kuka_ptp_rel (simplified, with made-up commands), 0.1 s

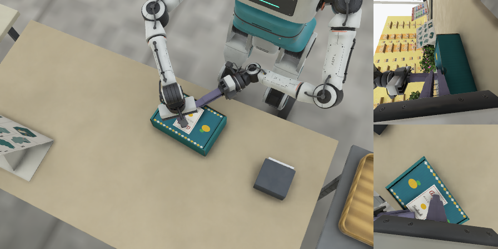R joints 84 19 -90 63 88 -82 2, 575 -110 875, 1 7 -100, 67 -74 -5, 0. L joints 55 19 -109 104 -41 -62 20, 485 -100 881, 82 -55 -13, -15 1 -99, 12. Torso joints 368. Base. Camera 974 246 2275, -27 -23 -94, -48 87 -7

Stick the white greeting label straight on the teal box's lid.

R: PTP_REL {A1 -0.06, A2 -0.01, A3 -0.04, A4 0.01, A5 -0.05, A6 0.08, A7 0.03}
L: PTP_REL {A1 0.19, A2 0.37, A3 -0.68, A4 0.90, A5 -0.19, A6 -0.78, A7 0.15}
L: GRIP(12.3)
SET_torso({t1 0.9})
